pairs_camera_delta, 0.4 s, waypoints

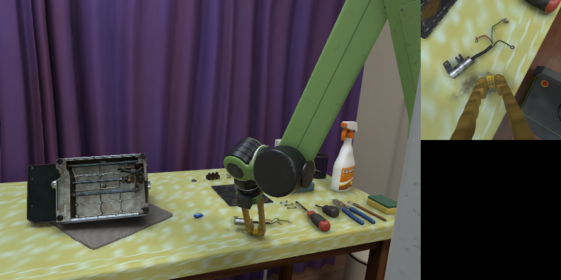R 123 240 944, 17 77 61, 88 15 -44, 14. Camera 461, 6 -97 -22

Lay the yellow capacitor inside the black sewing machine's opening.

position x=-61 y=-72 z=-25 rotation rx=-3.7 ry=-5.9 rz=-2.7 grip=-14
